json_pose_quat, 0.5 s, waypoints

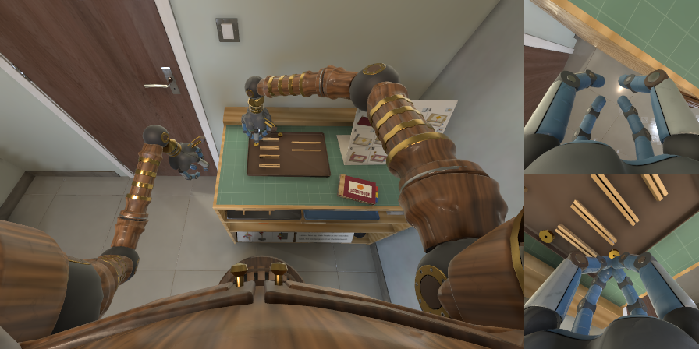R 765 7 66, 0 0 -100, 5 100 0, 5, tips 0 -13 177, 12 0 176, 0 12 176, -11 0 176. L 612 281 34, 14 -25 -96, -29 -93 20, 40, tips 0 30 179, 30 0 179, 0 -29 179, -30 0 179. Base. Camera 104 0 848, 49 -1 -87, -3 -100 0
{"right": {"position": [0.765, 0.007, 0.066], "rotation": [0.000, -0.026, -1.000, 0.000], "gripper": 0.005, "thumb": [0.000, -0.013, 0.177], "index": [0.012, 0.000, 0.176], "middle": [0.000, 0.012, 0.176], "ring": [-0.011, 0.000, 0.176]}, "left": {"position": [0.612, 0.281, 0.034], "rotation": [0.115, 0.980, -0.139, 0.086], "gripper": 0.040, "thumb": [0.000, 0.030, 0.179], "index": [0.030, 0.000, 0.179], "middle": [0.000, -0.029, 0.179], "ring": [-0.030, 0.000, 0.179]}, "base": [0.000, 0.000, 0.000]}

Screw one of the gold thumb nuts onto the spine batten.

{"right": {"position": [0.761, 0.010, 0.024], "gripper": 0.036, "thumb": [0.000, -0.028, 0.179], "index": [0.027, 0.000, 0.179], "middle": [0.000, 0.028, 0.179], "ring": [-0.028, 0.000, 0.179]}, "left": {"rotation": [0.115, 0.980, -0.139, 0.087], "middle": [0.000, -0.030, 0.179]}}
